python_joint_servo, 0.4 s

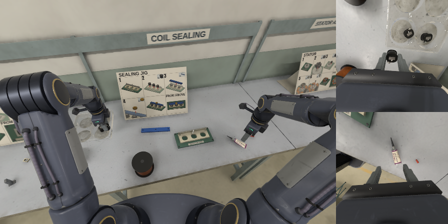R joints 26 27 3 97 -26 51 -53, 439 -401 119, 0 0 -100, 71 -70 0, 62. L joints -6 39 -29 89 -2 50 87, 503 336 112, 0 1 -100, 98 20 0, 31. Torso joints 530. Base. Head 0 49. Camera 52 -1 741, 66 0 -75, 0 -100 0
right.servo_j([0.449, 0.471, 0.047, 1.692, -0.448, 0.886, -0.930])
right.gripper.move(0.062)
left.servo_j([-0.102, 0.673, -0.504, 1.557, -0.043, 0.867, 1.511])
left.gripper.move(0.031)
torso.move(0.530)
base.move(0.000, 0.000, 0.000)
head.move(0.000, 0.852)

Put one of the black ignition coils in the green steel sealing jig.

right.servo_j([0.498, 0.510, 0.070, 1.658, -0.459, 0.873, -1.078])
left.servo_j([-0.242, 0.675, -0.441, 1.641, -0.103, 0.833, 1.458])
left.gripper.move(0.028)
head.move(-0.003, 0.851)
